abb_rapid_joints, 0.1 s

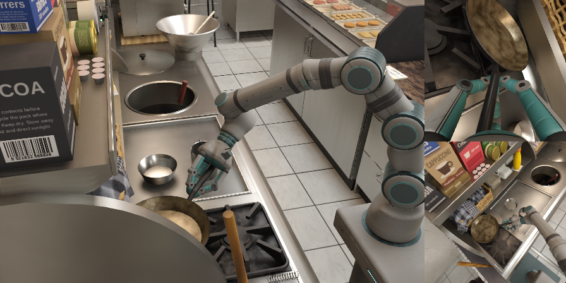R joints 38 15 19 90 66 59 -40, 602 -209 978, 67 47 -57, 69 -67 26, 0, tips 0 -12 179, 6 3 177, -10 3 178. Camera 755 765 1840, -18 -81 -57, -98 22 0
MoveAbsJ [38.1,14.8,18.7,89.6,66.2,59.3,-39.5], vmax, fine, tool0;
g_MoveTo 0.0;
Set_thumb [0.0,-11.5,178.8];
Set_index [5.7,3.4,177.0];
Set_middle [-9.5,3.1,177.7];

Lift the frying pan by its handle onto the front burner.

MoveAbsJ [40.0,14.0,18.7,89.8,68.4,63.2,-40.7], vmax, fine, tool0;
Set_thumb [0.0,-8.2,178.8];
Set_index [3.8,2.3,174.5];
Set_middle [-5.8,3.4,176.2];
